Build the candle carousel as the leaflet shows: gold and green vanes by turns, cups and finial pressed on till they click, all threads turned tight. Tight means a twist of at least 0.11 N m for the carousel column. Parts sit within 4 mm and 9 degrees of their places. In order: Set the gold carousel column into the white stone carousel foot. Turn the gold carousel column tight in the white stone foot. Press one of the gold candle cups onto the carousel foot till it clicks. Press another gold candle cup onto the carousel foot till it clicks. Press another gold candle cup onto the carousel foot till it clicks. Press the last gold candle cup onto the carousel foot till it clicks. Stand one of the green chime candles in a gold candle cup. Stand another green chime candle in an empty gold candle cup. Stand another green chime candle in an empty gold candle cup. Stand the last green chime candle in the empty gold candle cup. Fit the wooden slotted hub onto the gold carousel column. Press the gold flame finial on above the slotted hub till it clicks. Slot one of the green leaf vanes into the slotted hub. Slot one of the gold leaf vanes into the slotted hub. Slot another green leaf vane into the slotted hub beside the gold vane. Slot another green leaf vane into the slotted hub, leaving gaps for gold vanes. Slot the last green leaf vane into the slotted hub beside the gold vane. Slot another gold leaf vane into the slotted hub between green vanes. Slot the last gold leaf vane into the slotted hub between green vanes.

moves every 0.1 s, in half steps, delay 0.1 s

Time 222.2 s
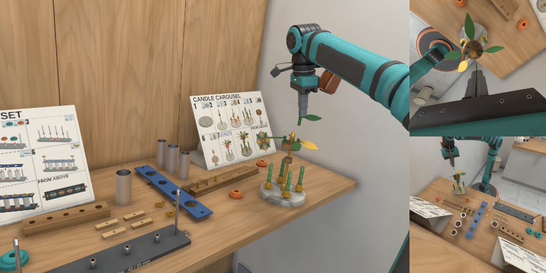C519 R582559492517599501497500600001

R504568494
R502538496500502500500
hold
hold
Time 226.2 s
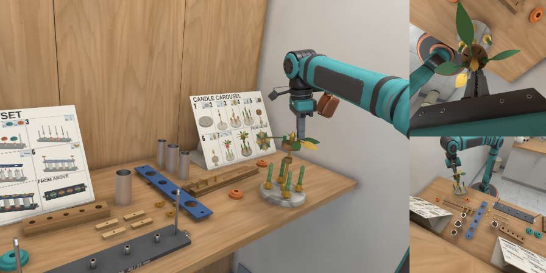C519 R583576491517598499503501600003

hold
R502480498
R500458498
R496422498502494500500
R486402498500484500504
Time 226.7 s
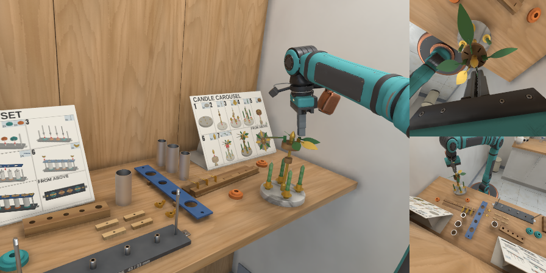C519 R583572491517598499503500600003

R462408499500460500500
R436434500500438498504
R416476501502420498500
R407508501502412498500
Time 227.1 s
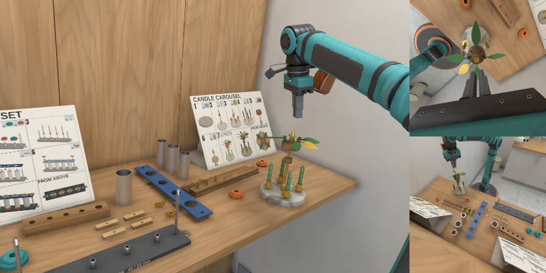C519 R576557492518598504478500597007

R404534500501410498500
R403544502501408498503
R402546502502408501500
R402546501502408501500
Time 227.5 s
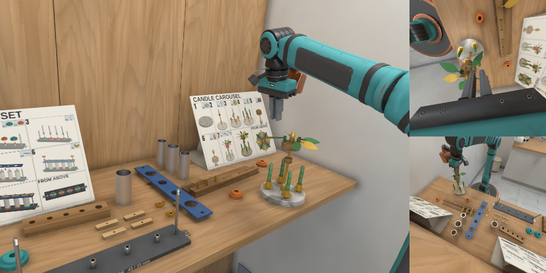C519 R559563492515598513430501572010

R401546500501408501500
R401548499503408501503
R400548500503408501500
R401546498503408501500
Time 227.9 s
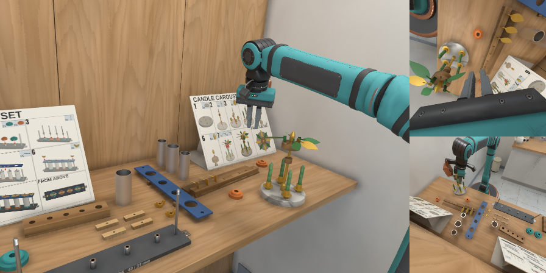C519 R541571493506598520403501524013

R400548497502408502500
R400552497502408504503
R402562498502410504500
R408578498501416504500
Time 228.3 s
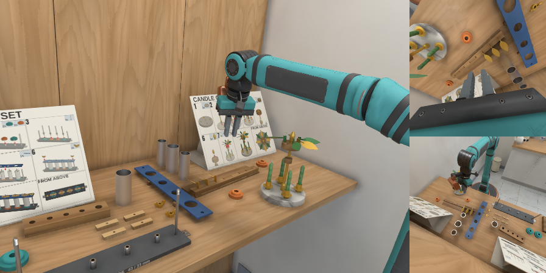C519 R524580493494598521405501469016

R423598497501430503500
R442612497501446503500
R466620496500466503500
R484622497
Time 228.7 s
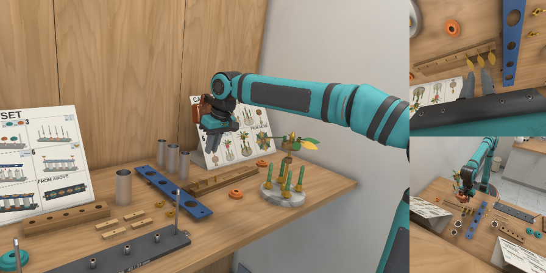C519 R510597492485597517425500434016

R497602497
R501574499
R501538499500500500500
R501516499
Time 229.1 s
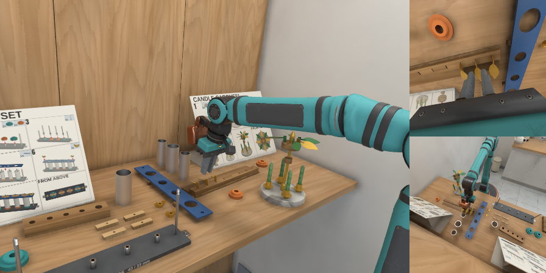C519 R509614492484597516428500431016

hold
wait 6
R501506499
R501514499
R503522500
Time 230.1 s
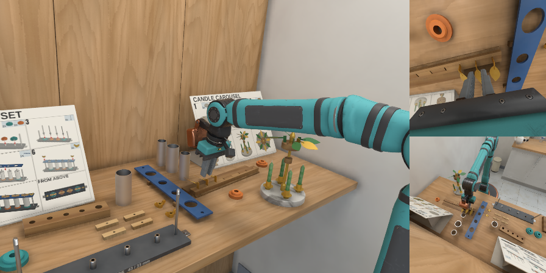C519 R509615492484597516428500431016

R501522499
R501516499
hold
hold
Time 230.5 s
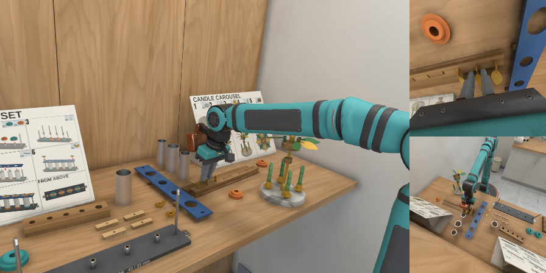C519 R509619492484597516428500431016

hold
R501496499500498500484
hold
hold
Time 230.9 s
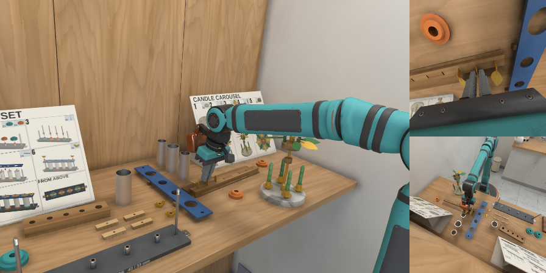C519 R509619492484597516428500430001

R501498499
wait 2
R501476499
R504452501
R517420511501502501500
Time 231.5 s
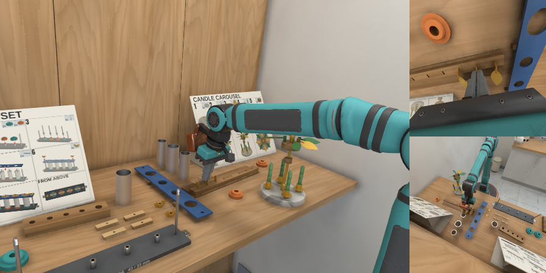C519 R509618492484597516429500430001

R536404524
R561402543501504501500
R583414558501504501500
R598426566501504501500
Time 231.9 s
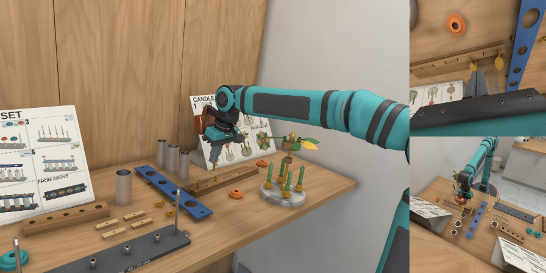C519 R516602497484597517427500431001

R602428564503504503500
R606424550504504501500
R610422534504504501500
R614420509504502501500
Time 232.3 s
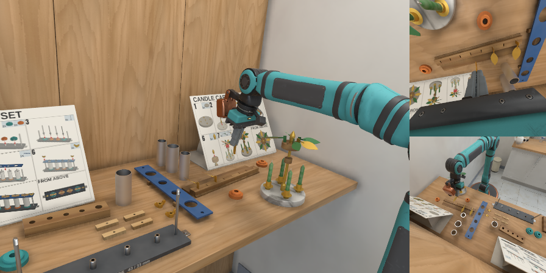C519 R534590508482597518426499433001

R614422490
R613424467504498501500
R611426454
R608430443504498501500
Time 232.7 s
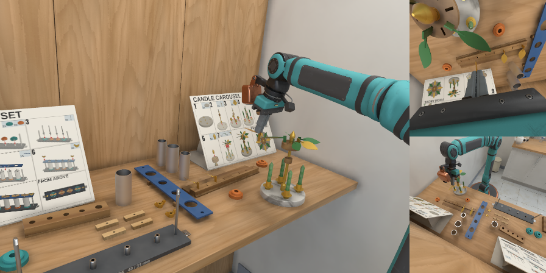C519 R553576506481596520426500433001

R602438441501498501500
R579472453501498501500
R550506470
R524522486
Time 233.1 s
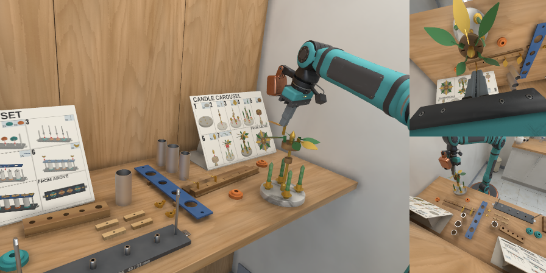C519 R570568497479595521427499432001

hold
hold
hold
hold
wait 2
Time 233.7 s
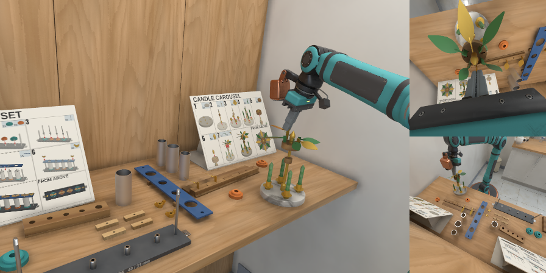C519 R571570496480596521427500432001

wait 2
R501500499
R500504500
R499510499501498499500
R499512499
R500512497
R501510499
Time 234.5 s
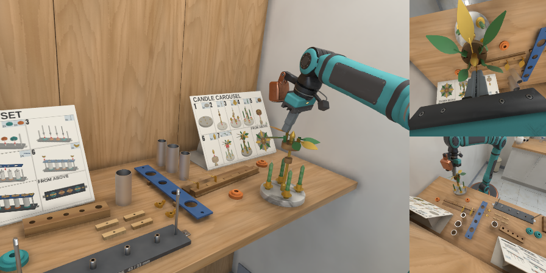C519 R571572497480596521427500431001

R501510499
R501512499
R501510499
R501508499
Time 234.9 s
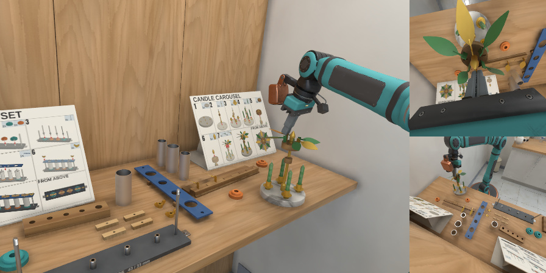C519 R571574497480596522427501431001

hold
hold
hold
R501498499500500500510
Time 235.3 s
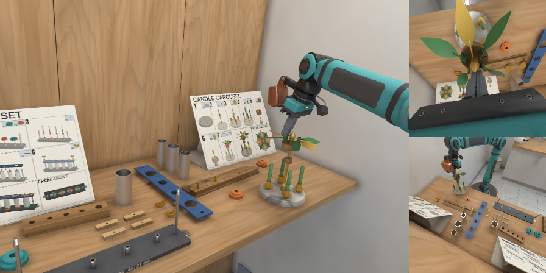C519 R571576497480596522427501431001

R501498499500500500506
hold
hold
hold
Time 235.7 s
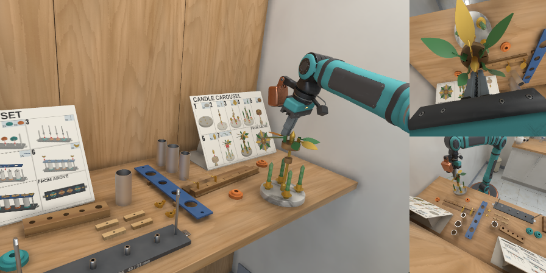C519 R571576497480596522427501431003

hold
R500478497
R496454496
R476424494
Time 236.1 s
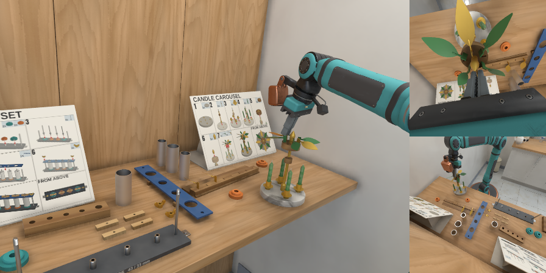C519 R571574497480596522427501431003

R452416490500500500505
R416448484497500500500
R392496480496500499503
R379536477
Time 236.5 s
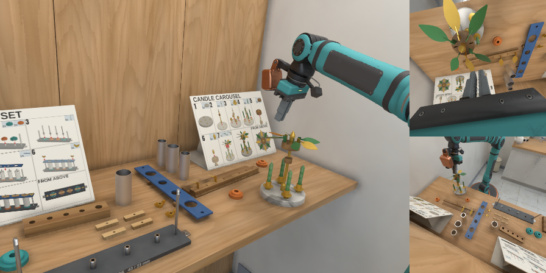C519 R561563495481596521427500431009

R376554477499498499500
R379562477499498499500
R379564476499498499504
R378566477496500499500
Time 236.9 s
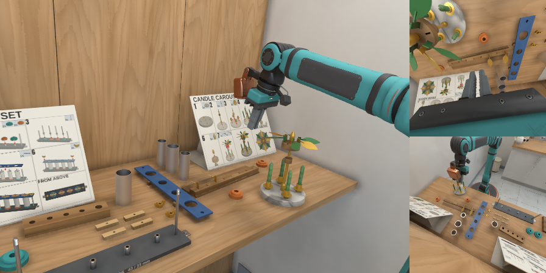C519 R540572491482596520428501431013

R378566477
R379568479497500500500
R383572477497498500503
R395582480
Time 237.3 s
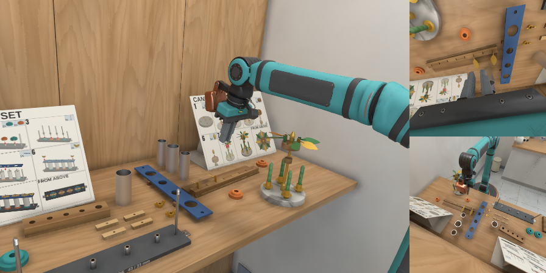C519 R519584488484597518428501431016

R409598482497500500500
R435614487
R456622491499500499500
R480608495
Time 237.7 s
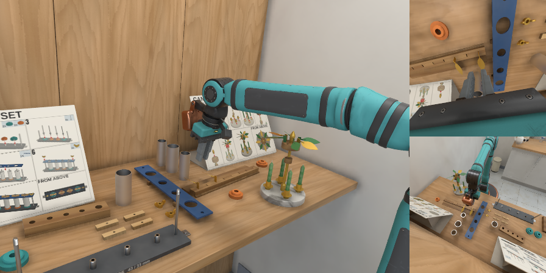C519 R503601485484597517428500431016

R494582497
R500546497
R503518497
hold
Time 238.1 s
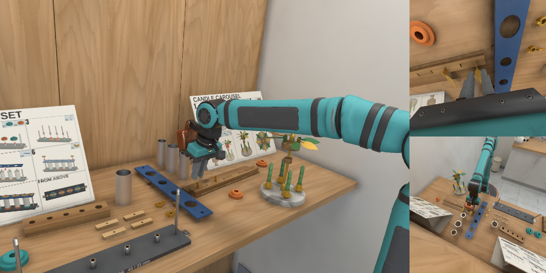C519 R502615485485598516428500431016

hold
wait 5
R501506499
R501514499
R501522499
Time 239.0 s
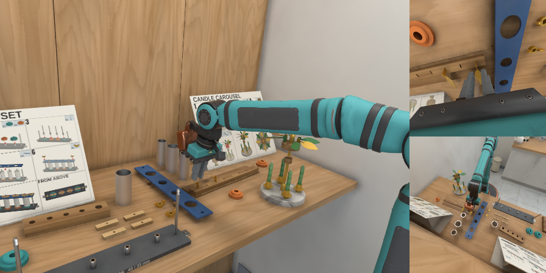C519 R502616485485597516428500431016

R501522499
R501514499
hold
hold
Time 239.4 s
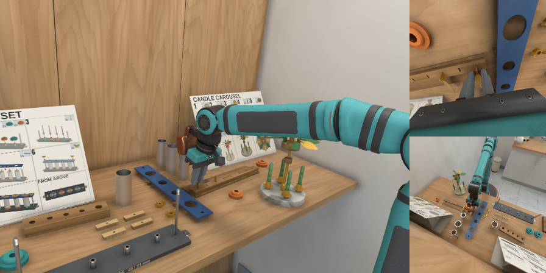C519 R502619485485597516428500431016

R501498499500498500484
hold
hold
hold
hold
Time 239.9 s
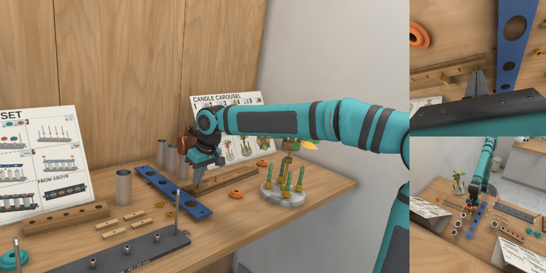C519 R502619485485597516429500430001

hold
R501480499
R500456500
R503418500501502501500
R508392500500504500500
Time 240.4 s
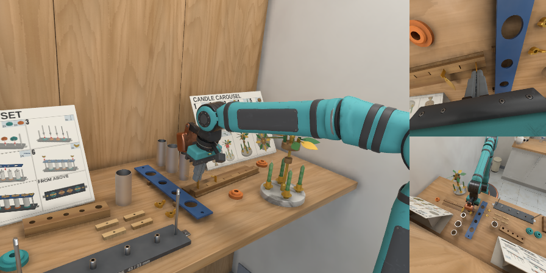C519 R502615485485597516429500430001

R528378502501516501500
R551382508501530501500
R580396511501546501500
R599408515502556501500
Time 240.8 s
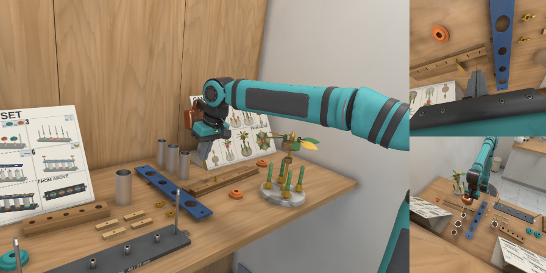C519 R507595486486597518421500439001

R610416515502562501500
R613418518502564501500
R612420515503564499500
R613420517503564499500
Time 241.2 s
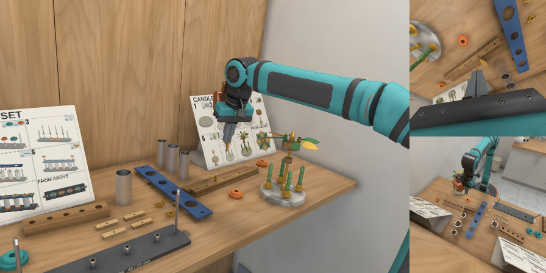C519 R526581489492597523404499471001

R613420516504564499500
R613420515504564499500
R613420514504564498500
R613418513502564498500
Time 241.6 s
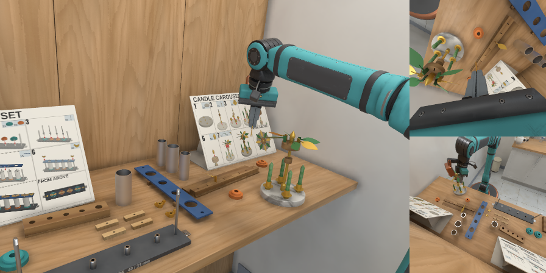C519 R545567492501597526400499509001

R615418514502564498500
R614422514501564498500
R617432513503566497500
R616452513503566497500
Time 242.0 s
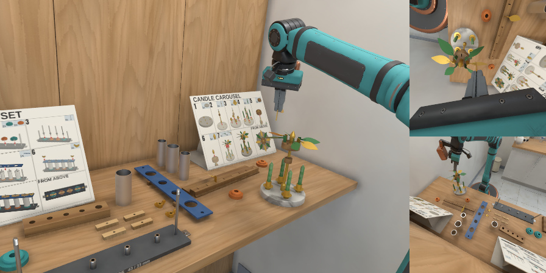C519 R565553494511596524411499546001

R597500511502556496500
R572550507500540497500
R540588503500522497500
R520600500500510497500
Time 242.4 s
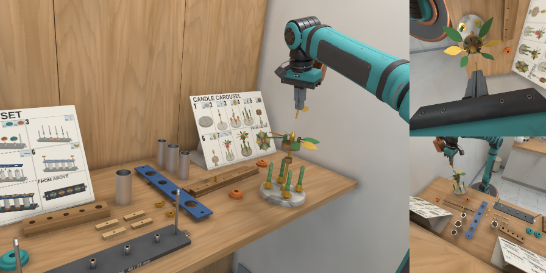C519 R580554496519596520430499571001

R506588500
R501568499
R500540497
hold
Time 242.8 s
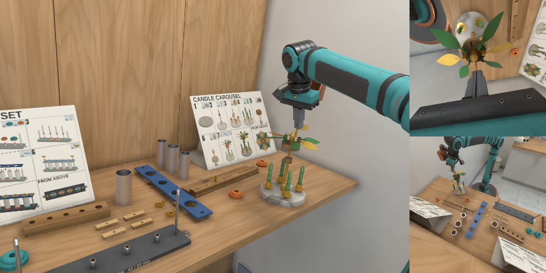C519 R581569496521596520432500573001

hold
hold
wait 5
R501500499
R501504499
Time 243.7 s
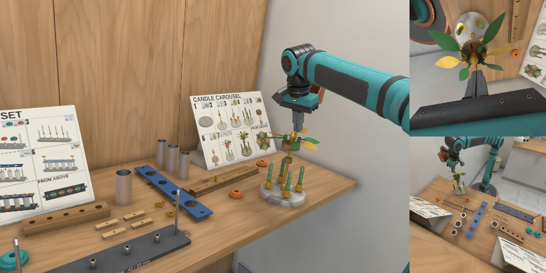C519 R581571496521596520432500573001

R501508499501500499500
R503510497
R503512497
R501512499
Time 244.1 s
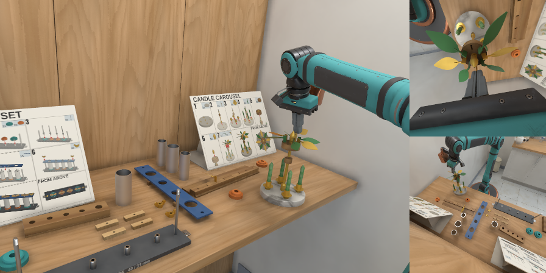C519 R581572496522595520432500573001

R501512499
R500512497
R500510497
R501506499
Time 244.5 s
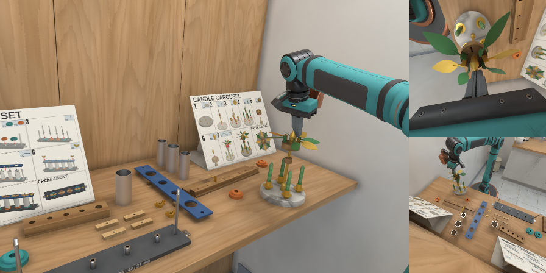C519 R581575496522595520432500573001

R501502499
hold
hold
R501500499500500500510
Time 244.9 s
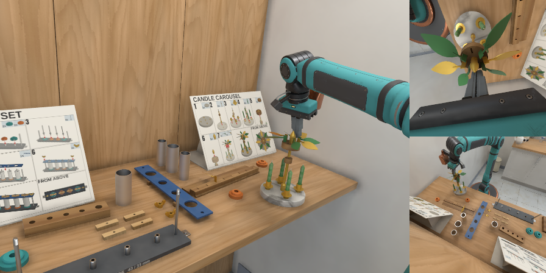C519 R581576496522595520432500573001

R501500499500500500506
hold
hold
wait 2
R500476497
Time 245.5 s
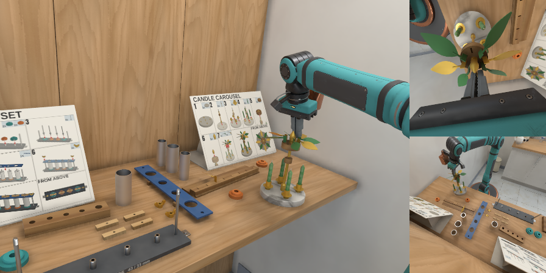C519 R581576496522595520432500573003

R500450497500498500500
R490412499500492500500
R476394499499482501505
R438416504499456501500
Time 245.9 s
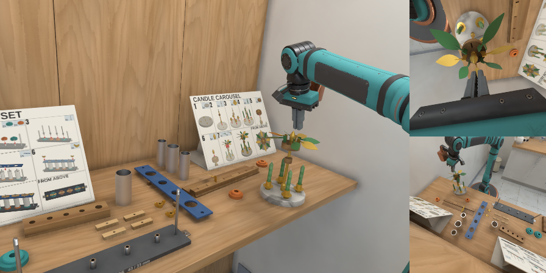C519 R581566496521596521430500571005

R401460507497430503503
R375512508497412503500
R367546507497406502500
R369566506496406502500
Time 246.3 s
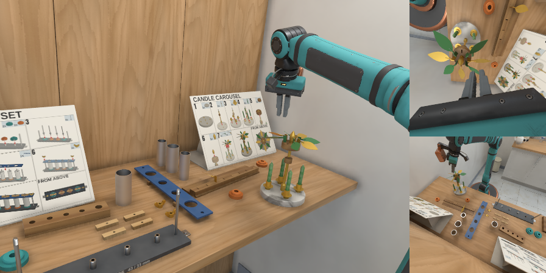C519 R564560498511596525407501538009

R369572505496408501504
R368572503496408503500
R370574503496408502500
R375580501496410502500
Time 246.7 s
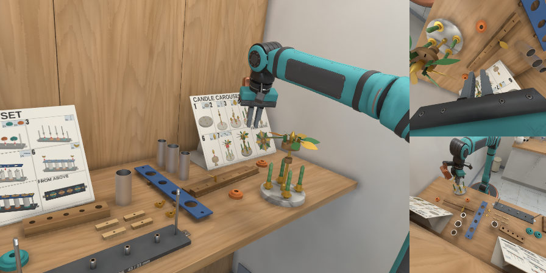C519 R541573499497597525401501483013

R384588502496416501503
R403604500497430501500
R427618501497446501500
R455630498499466502500
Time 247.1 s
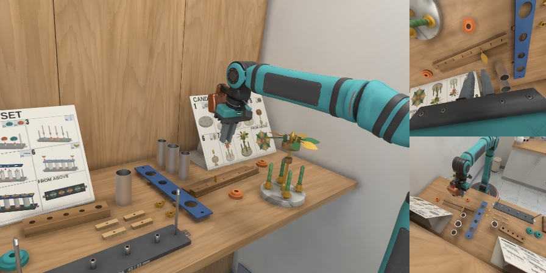C519 R521589500487597519420500440016

R476634498499482502500
R491614498
R500586497500498500500
R503546497
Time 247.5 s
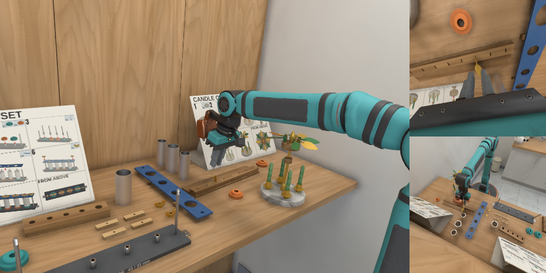C519 R517611500484597516428500431016

R503520497
hold
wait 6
R500506500
R500514500
